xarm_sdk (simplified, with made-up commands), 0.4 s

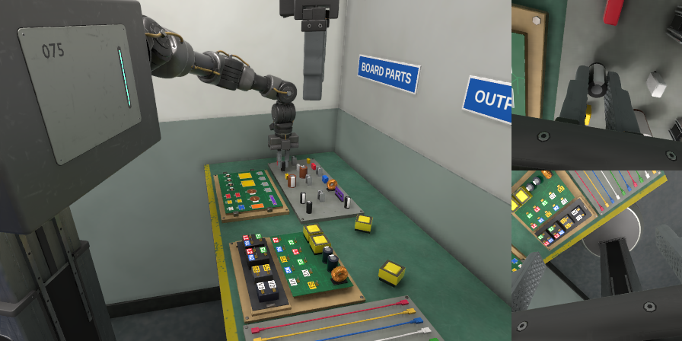R 457 8 489, 0 0 -100, 0 -100 0, 110. L 320 750 40, 0 0 -100, 92 38 0, 17. Base. Camera 473 -439 564, -20 89 -42, 98 20 -3
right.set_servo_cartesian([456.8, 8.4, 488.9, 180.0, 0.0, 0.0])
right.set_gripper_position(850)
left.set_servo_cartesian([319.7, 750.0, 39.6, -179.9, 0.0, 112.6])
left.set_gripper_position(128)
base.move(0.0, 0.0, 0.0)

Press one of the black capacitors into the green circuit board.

right.set_servo_cartesian([456.4, 8.0, 489.1, 180.0, 0.0, 0.0])
left.set_servo_cartesian([253.3, 724.5, 60.5, -180.4, 0.0, 112.6])
left.set_gripper_position(1)
